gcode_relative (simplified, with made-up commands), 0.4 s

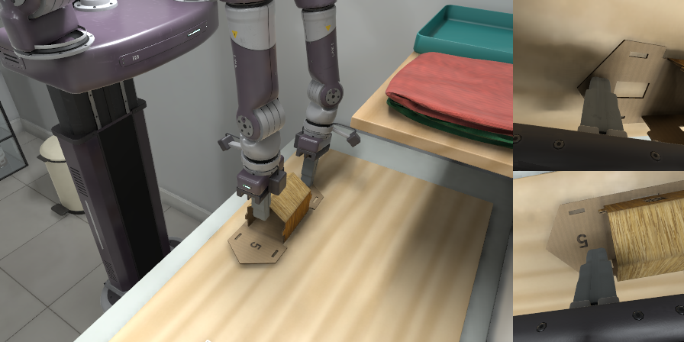R 417 -81 95, -1 5 -100, -2 100 5, 0. L 416 138 25, 1 -25 -97, 2 -97 25, 0. Base. Camera 715 -572 646, -42 67 -61, 84 53 0

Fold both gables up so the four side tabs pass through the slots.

T1 G91 G1 X1.1 Y19.3 Z13.6 A0.0 B0.0 C-0.5 S0.0
T2 G91 G1 X0.0 Y0.0 Z0.0 A0.0 B0.0 C0.0 S0.4
